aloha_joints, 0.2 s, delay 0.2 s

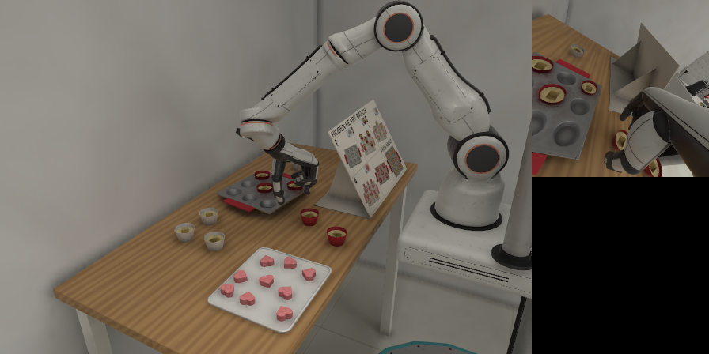R joints -19 29 101 -54 94 116, 536 45 961, -3 0 -100, -40 -91 1, 51, tips 21 16 177, 21 116 178, 9 62 105, -14 57 93, -31 56 82. Torso joints 581. Base. Camera -13 1084 1558, 48 -77 -42, -86 -51 -4
[-0.324, 0.514, 1.766, -0.951, 1.644, 2.019, 0.38, 0.021, 0.016, 0.177, 0.021, 0.116, 0.178, 0.009, 0.062, 0.105, -0.014, 0.057, 0.093, -0.031, 0.056, 0.082, 0.581, 0.000, 0.000, 0.000]

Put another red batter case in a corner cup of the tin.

[-0.339, 0.438, 1.899, -0.872, 1.630, 2.196, 0.38, 0.021, 0.016, 0.177, 0.021, 0.116, 0.177, 0.009, 0.062, 0.105, -0.014, 0.057, 0.093, -0.031, 0.056, 0.084, 0.581, 0.000, 0.000, 0.000]
